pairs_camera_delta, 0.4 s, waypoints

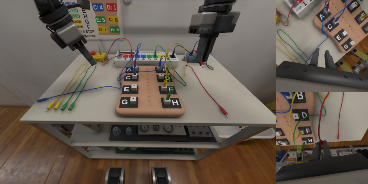R 216 -116 341, 3 83 55, 98 -12 12, 10. L -170 -116 364, 26 53 81, 58 58 -57, 20. Base. Head 0 46. Camera 346, 0 -70 -72

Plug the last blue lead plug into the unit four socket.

R: position x=-118 y=-104 z=+47 rotation rx=+22.4 ry=-6.0 rz=+0.4 grip=-10 | L: position x=-146 y=+34 z=-12 rotation rx=-14.8 ry=-13.5 rz=+20.2 | base forward=+0 left=+0 turn_left=+0.0
